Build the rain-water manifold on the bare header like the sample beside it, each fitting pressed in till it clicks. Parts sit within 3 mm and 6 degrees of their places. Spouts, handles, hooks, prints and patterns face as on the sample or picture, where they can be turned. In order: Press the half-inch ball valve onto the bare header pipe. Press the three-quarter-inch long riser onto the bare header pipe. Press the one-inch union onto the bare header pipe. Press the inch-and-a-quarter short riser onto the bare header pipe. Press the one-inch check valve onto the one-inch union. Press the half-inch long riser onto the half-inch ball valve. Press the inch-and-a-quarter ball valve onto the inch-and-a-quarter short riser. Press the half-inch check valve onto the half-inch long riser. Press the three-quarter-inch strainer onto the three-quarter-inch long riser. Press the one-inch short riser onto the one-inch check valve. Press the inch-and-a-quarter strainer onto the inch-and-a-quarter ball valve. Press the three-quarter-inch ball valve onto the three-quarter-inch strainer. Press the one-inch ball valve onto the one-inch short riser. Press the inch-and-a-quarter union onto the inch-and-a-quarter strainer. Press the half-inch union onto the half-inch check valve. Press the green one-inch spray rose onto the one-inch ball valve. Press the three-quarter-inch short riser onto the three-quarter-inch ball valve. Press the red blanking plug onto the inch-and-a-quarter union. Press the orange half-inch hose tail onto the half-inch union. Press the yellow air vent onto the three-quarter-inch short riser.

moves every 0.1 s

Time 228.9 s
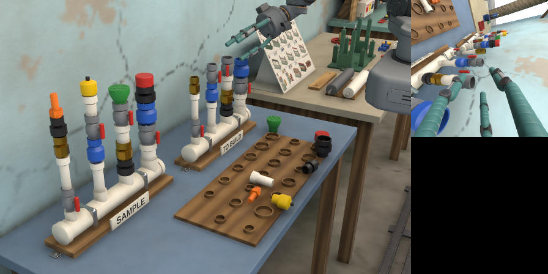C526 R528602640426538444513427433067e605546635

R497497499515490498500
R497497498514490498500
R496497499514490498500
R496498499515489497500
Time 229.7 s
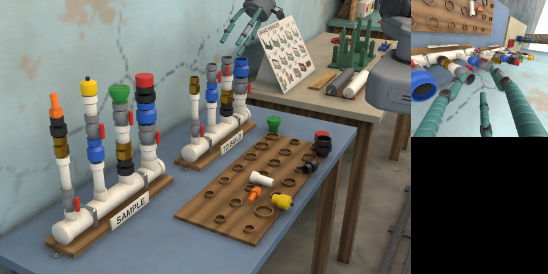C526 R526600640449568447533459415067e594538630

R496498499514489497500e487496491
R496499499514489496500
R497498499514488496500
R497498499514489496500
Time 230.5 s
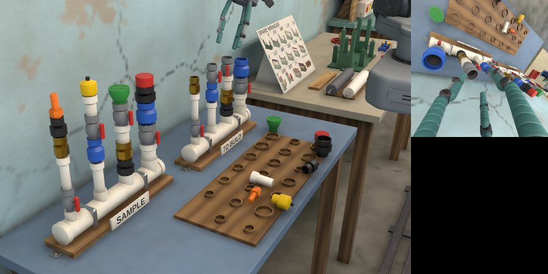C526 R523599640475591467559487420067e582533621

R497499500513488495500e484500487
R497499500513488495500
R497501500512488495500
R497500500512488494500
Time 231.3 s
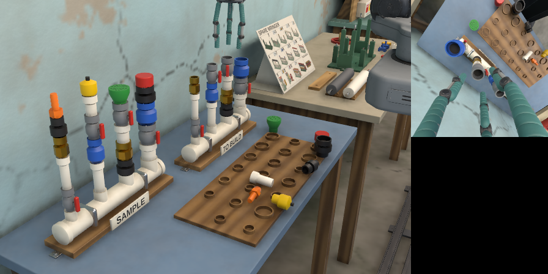C526 R521599640499600496583499444067e570533609

R499506501504496498500
R499505500502498499500
Re501506499
hold
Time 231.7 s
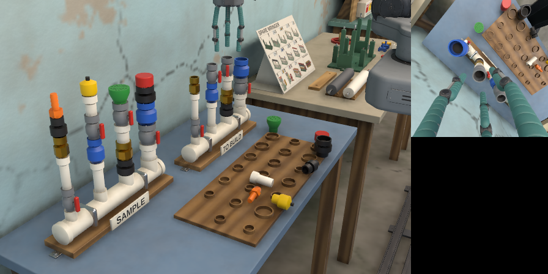C526 R520601640501600500585499447067e568535608

hold
R500500500
R500503500
R500508500
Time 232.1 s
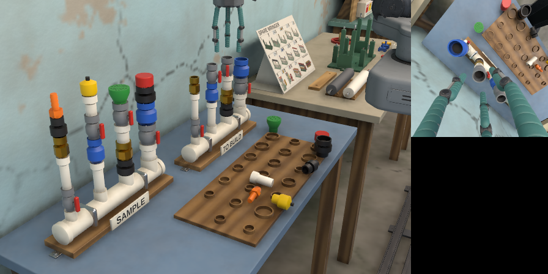C526 R520602640501600500585499447067e568535608

R500516501
R500525501
R500530501
R500529500
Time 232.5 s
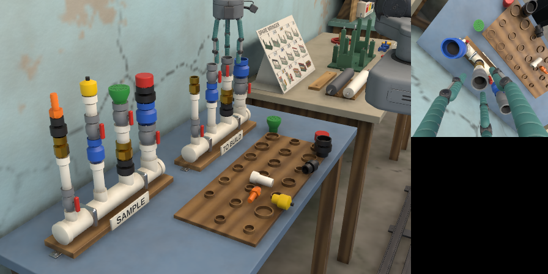C526 R521613641501600500585499447067e569541609

R500521500
R500511500e502510500
R500505500500500501460
R500503500500499500460
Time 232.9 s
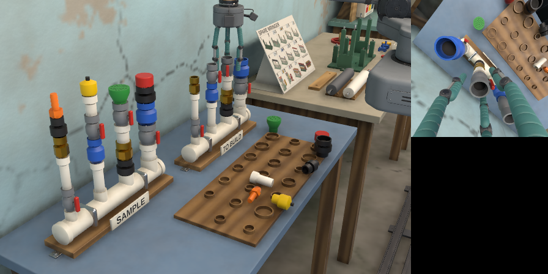C526 R521618640501600500585499447065e570545609

R500501500500500500460
R500501500500500500460
R500500500500500500460
R500500500500500500460
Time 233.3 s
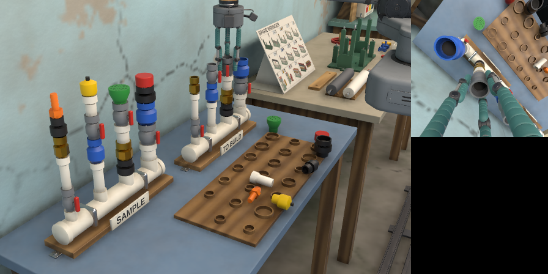C526 R521618641501600500585499448043e569546609

R500500500500500500490
R500500500500500500490
R500497500500500500490
R500492500
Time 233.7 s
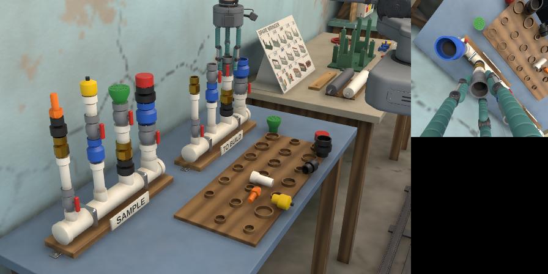C526 R521618641501600500585499448042e569545609

R500487500
R500486500
R500489499500490500500
R500495500500471500500e500503500
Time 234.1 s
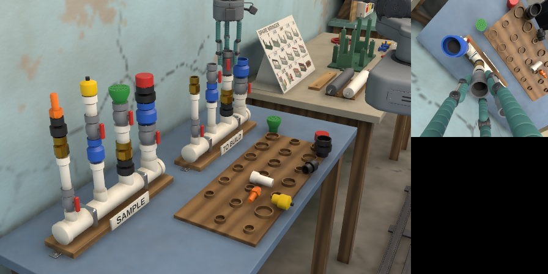C526 R520613640501600500591499458042e569542609

R500499501500458500500e500511501
R500500500500454500500
R500500499500454500500
R500500499500454500500
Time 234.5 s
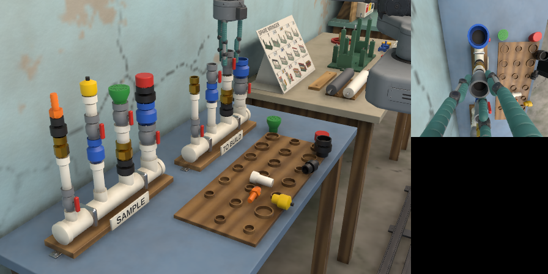C526 R521613640501600500597499525042e569546609

R500499500500465500500
R500500500500483500500
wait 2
R500499500500500500500
hold
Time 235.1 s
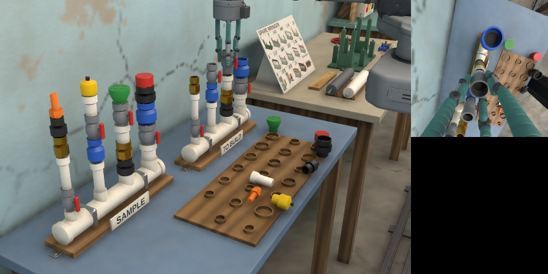C526 R521613640501600500588499547042e569547609

R500501501
R500503501
R500505500
R500507500
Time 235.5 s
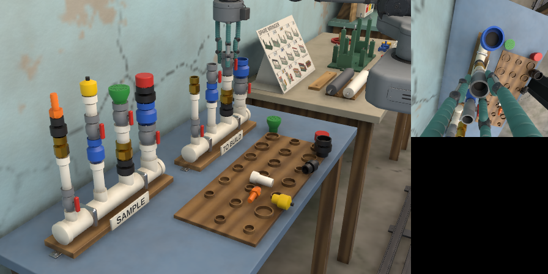C526 R521614641501600500588499547042e569548609

R500510500
R500514500
R500515500
R500515500
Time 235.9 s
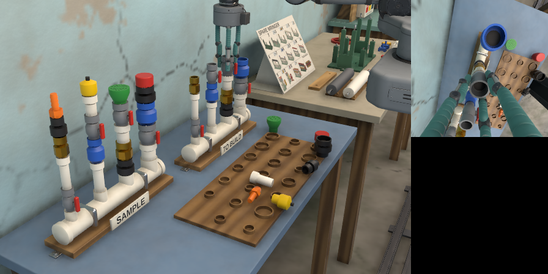C526 R521618640501600500588499547042e569550609

R500515500500500500500
R500510501
R500506501
R500501500
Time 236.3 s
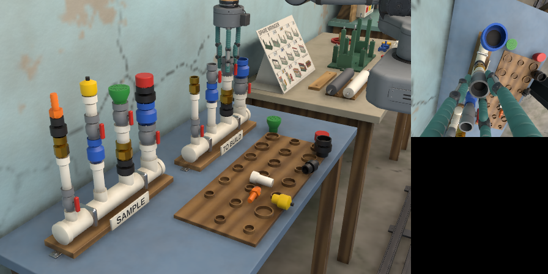C526 R521618641501600500588499547042e569551609

R500498500
R500497500
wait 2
R500498500500500500513
hold
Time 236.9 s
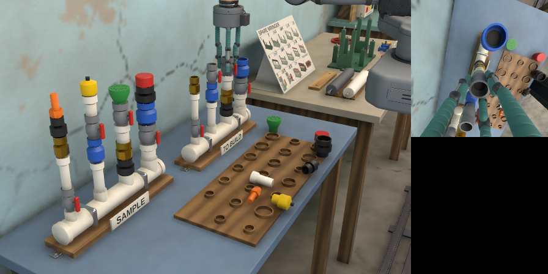C526 R521618641501600500588499547043e570550609

hold
hold
hold
hold
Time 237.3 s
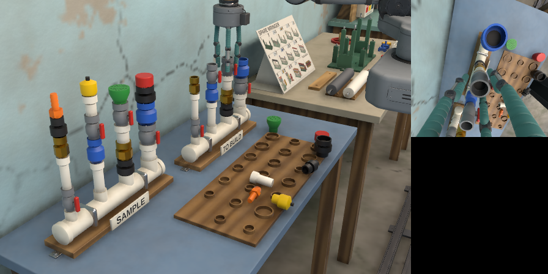C526 R520618641501600500588499547055e570550609

R501497500
R500492500
R500482500
R501471499
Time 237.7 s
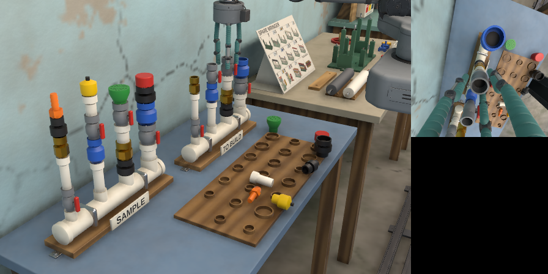C526 R521614641501600500588499548055e569547609

R504460497
R508454493
R513453489
R518457485e517470491
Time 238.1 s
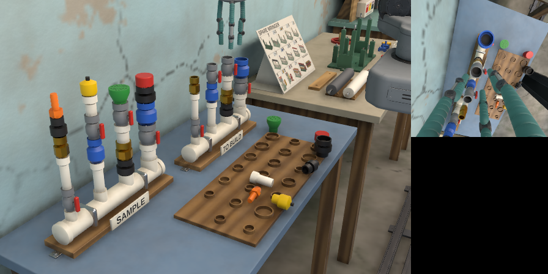C526 R524595638500600501588500547055e572533607

R518466485e517477491
R515479488
R509489492
hold
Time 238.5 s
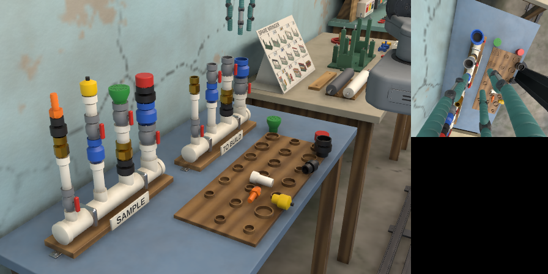C526 R530584632500600501588500547055e579525603

hold
R500501500
hold
B500497500
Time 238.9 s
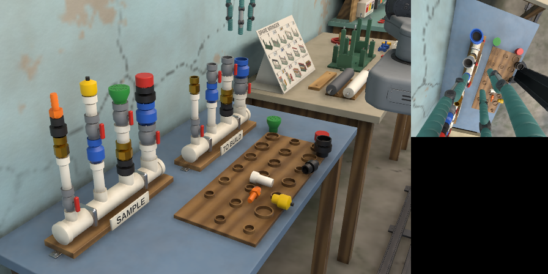C526 R530584632501600500588499547055e579525603

B500489500
B500477500
B500464500
B500454500
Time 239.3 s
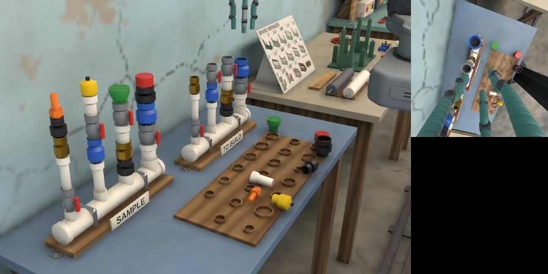C526 R534584639501600501588499547055e583525611

B500446500
B500440500
B500436500
B500436500
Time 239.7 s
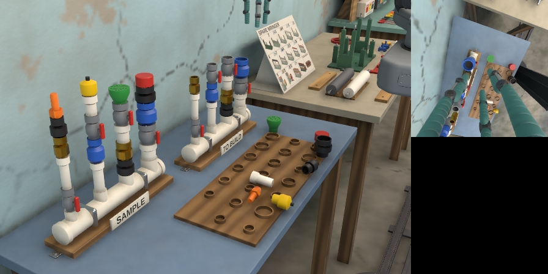C526 R548584661501600500588499547055e597525633

B500437500
B500442500
B500449500
B500457500
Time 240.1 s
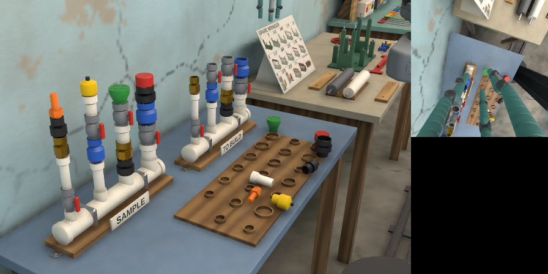C526 R562584684501600500588500547055e610525655

B500467500
B500479500
B500491500
hold
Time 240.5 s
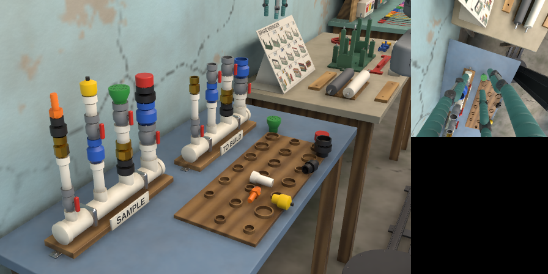C526 R567584693500600500588500547055e616525664

hold
hold
hold
hold
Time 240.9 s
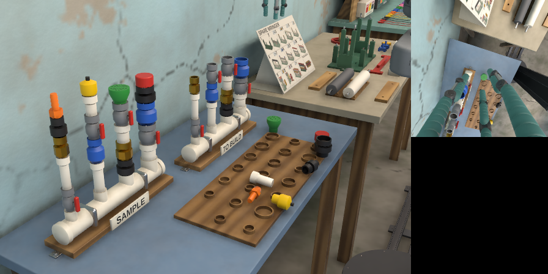C526 R566584692501600500588499547055e615525663

hold
hold
hold
hold
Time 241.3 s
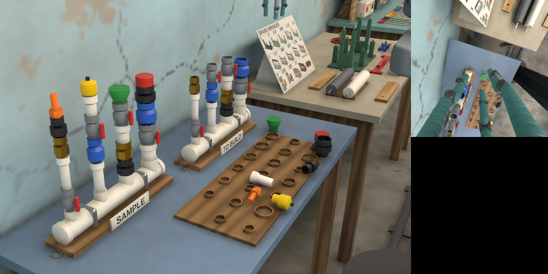C526 R566584692501600500588499547055e615525663

R501501498497501501500
R501502496494502502500
R503503493490504502500
R503505490487505503500
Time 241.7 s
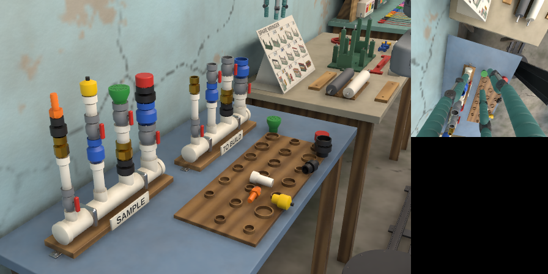C526 R567585690498600492589505544055e617525665

R503506488484506504500
R504506488483507505500
R504506487483508504500
R504506487484509503500
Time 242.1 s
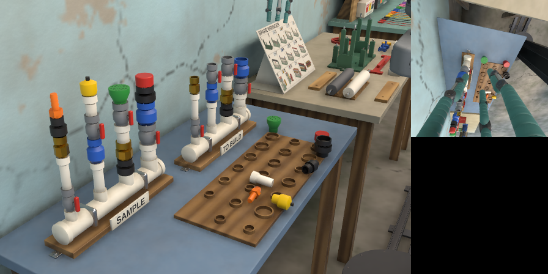C526 R568588685489595469592521532055e622525671

R503506486484510503500
R504507486484510503500e517509510
R504507487484511502500
R505506487485511502500
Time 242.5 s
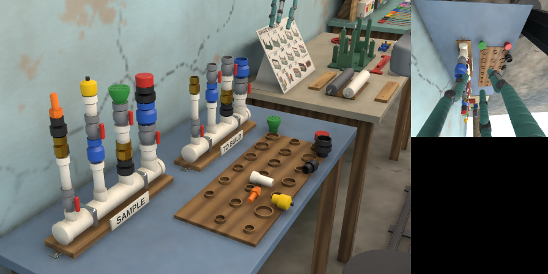C526 R570591679478584451595531511055e629528675

R504507487485512501500
R504507487485512500500
R504507487486512500500
R504507487486513500519
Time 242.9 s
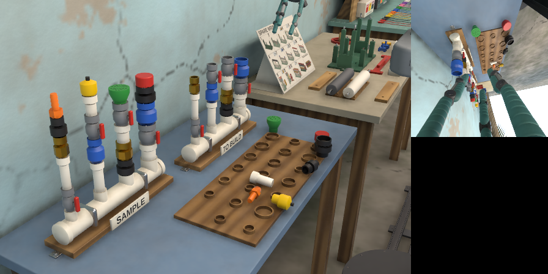C526 R571594673467572439594532487055e636531676

R505507487487513499500
R505508487487513498500
R504508487488513497500e515506496
R504509487488514496500e516506494
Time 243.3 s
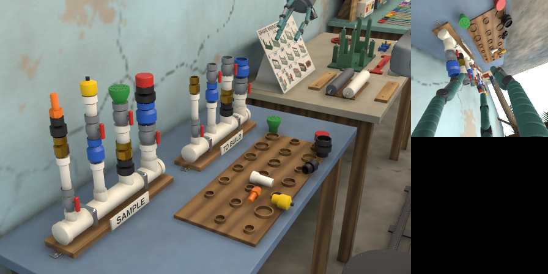C526 R572597667455560434589526462074e644533675

R505509486488514496500
R506509487489514496500
R505510486489514495500e511495492
R505510485490514493500e506489493
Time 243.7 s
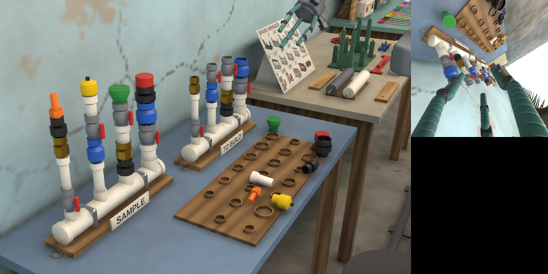C526 R574601661443551435579512440074e650533671

R505512485491514492500
R507513484491514492500
R508514482492513491500
R508516480494513489500
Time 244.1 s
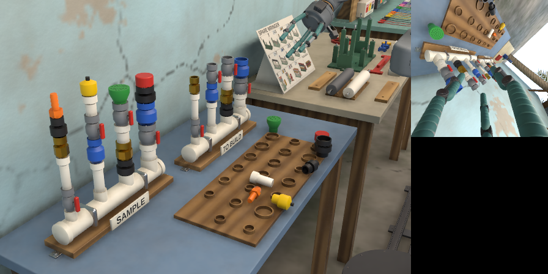C526 R576607653436549441565494424074e653529666

R509519478496512487500
R511521475498510486500
R512523473501507485500
R514526471505504484500
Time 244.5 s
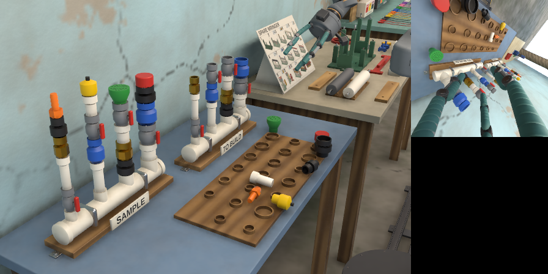C526 R580616643438560449549479415074e653524657

R514527470508500484500e466471492
R514526471510496485500e456471495
R514528471512493485500
R513526473513491487500
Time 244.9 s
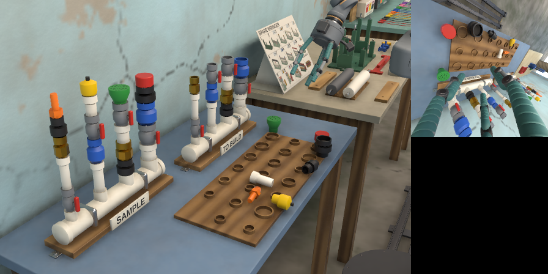C526 R585628630455578456547479414074e639515651

R514522473513490490500
R512521475513489491500
R511522477512488491500
R510522478513488492500
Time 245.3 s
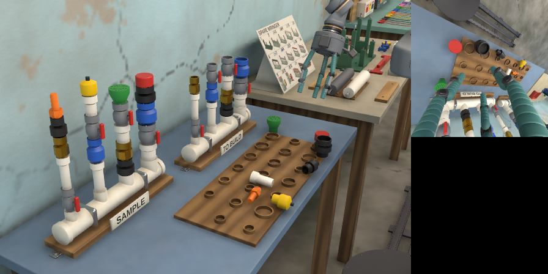C526 R590637619474590466558487420074e629515639

R511522478513488493500
R511521477513489493500
R511523477514489493500
R511525477515490494500
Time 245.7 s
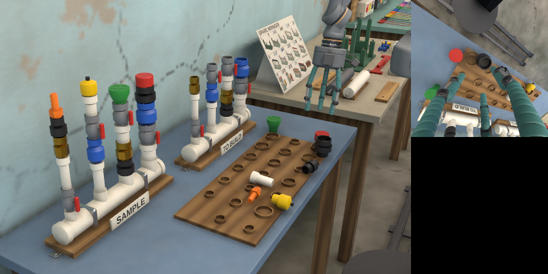C526 R595647609489598482570494429074e618518624

R511526478513493494500
R510525481511495495500
R506520488508498496500
R503514493504499498500
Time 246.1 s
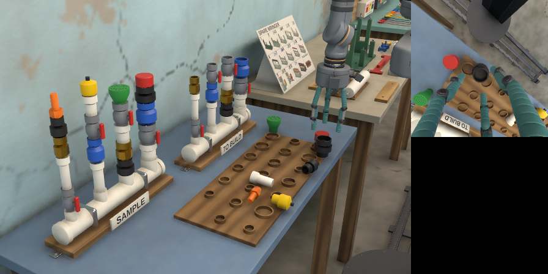C526 R599658601499600498575499434074e609526606

hold
hold
R500499500
hold
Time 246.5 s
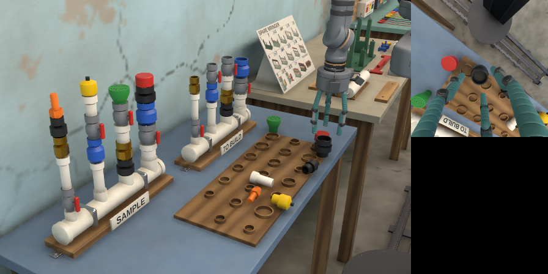C526 R599659600499600498576500435074e608527604

hold
hold
R499505500
R498511500
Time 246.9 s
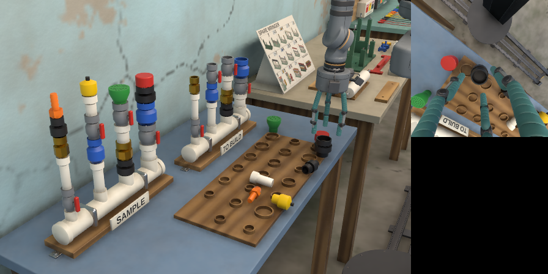C526 R599660600499600498576499435074e608528604

R497520500
R498526499
R499527499
R499524500500500500500
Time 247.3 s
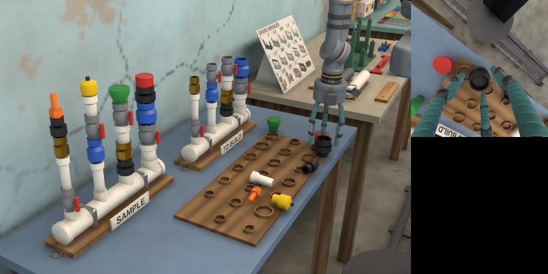C526 R598670600500600499576499434074e607538604

R500515500
R500507500500500500460
R500503500500500500460
R500502500500500500460
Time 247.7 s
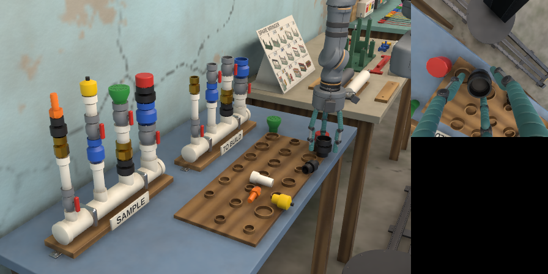C526 R598675600500600499576499435070e606543604

R500501500500500500460
R500500500500500500460
R500500500500500500490
R500500500500500500490
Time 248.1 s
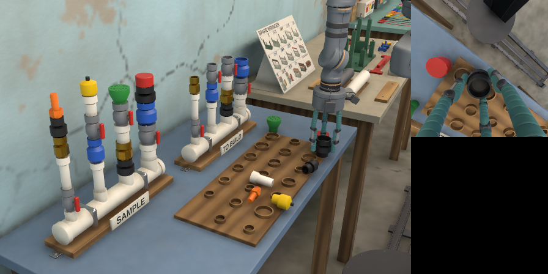C526 R598675600500600499576499435057e606543604

R500500500500500500490
R500499500
R500496500
R500490500
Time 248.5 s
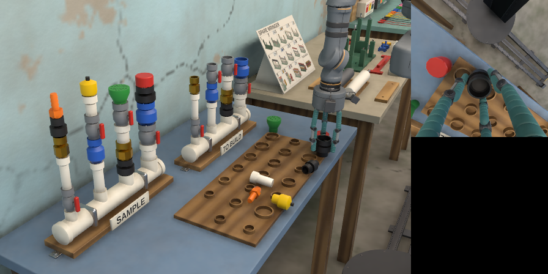C526 R598675600500600499576499435056e606542604

R500480500
R500472500
R500473500
R500479500
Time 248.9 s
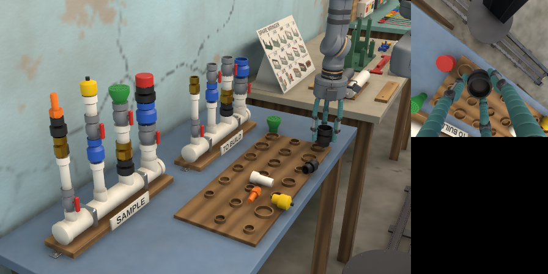C526 R598664600500600498576499434056e607532604

R500489500
hold
hold
R496493504502499502500
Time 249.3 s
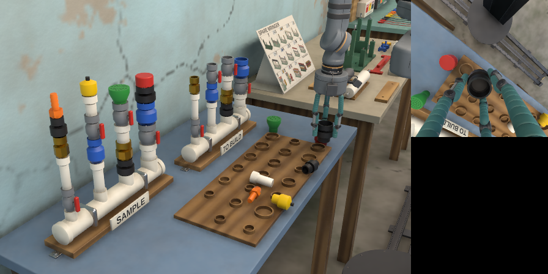C526 R598662600500600499576499435056e606529604

R492485508505499503500
R486476514508499505500
R478469519511498506500
R473464524513500506500e490470494
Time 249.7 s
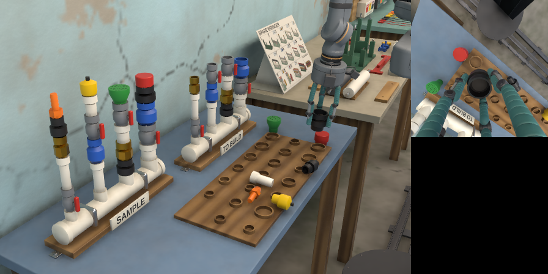C526 R592652606493599509577511437056e607520603

R471464527513503506500e486471496
R468466528511506506500
R468467529510508505500
R468468530509511504500
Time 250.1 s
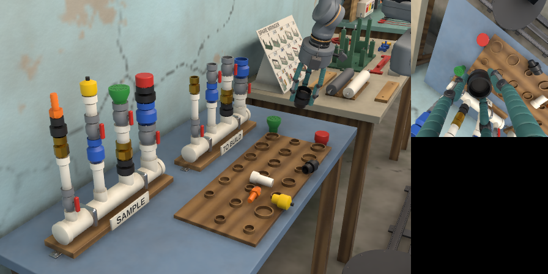C526 R579637618488596526570527434056e601508605

R467470531508513503500
R466472531506515503500
R466473531503516502500
R466474530501517502500
